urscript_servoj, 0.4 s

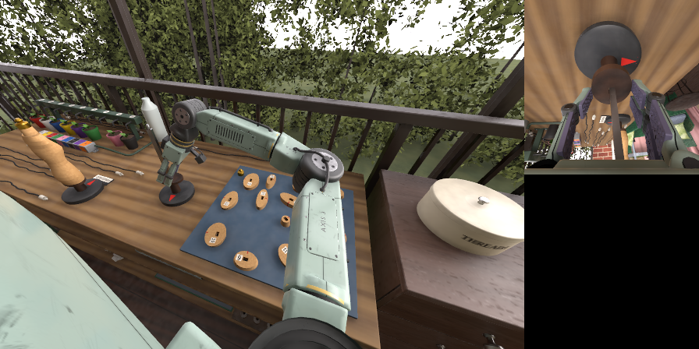R joints -12 95 -77 89 106 -74 -11, 463 560 98, -27 43 -86, -91 -41 9, 56. Torso joints 568. Base. Camera 228 45 505, 64 40 -66, 53 -85 0
servoj([-0.2042, 1.6590, -1.3429, 1.5613, 1.8415, -1.3003, -0.1852])
rq_move(135)
set_torso([0.568])
set_base([0.000, 0.000, 0.0000])

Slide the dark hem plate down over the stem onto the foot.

servoj([-0.1999, 1.6322, -1.3594, 1.5760, 1.8157, -1.2830, -0.1850])
rq_move(147)
set_base([0.000, 0.000, -0.0001])
